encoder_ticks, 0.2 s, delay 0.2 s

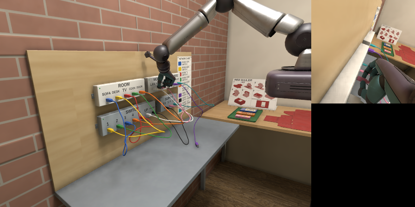R joints -1 57 30 79 104 -70 -22, 661 67 1115, 37 1 -93, 1 -100 0, 0, tips 16 35 107, 18 56 109, 7 45 63, -10 44 56, -22 42 51. Torso joints 908. Base. Camera 56 868 1278, 61 -75 -24, -78 -62 -4
2041,2693,2391,2949,3234,1249,1798,0,16,35,107,18,56,109,7,45,63,-10,44,56,-22,42,51,908,0,0,2048

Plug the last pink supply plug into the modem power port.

2039,2697,2392,2935,3233,1248,1791,0,21,60,90,26,30,85,7,45,63,-10,44,55,-22,42,50,908,0,0,2048
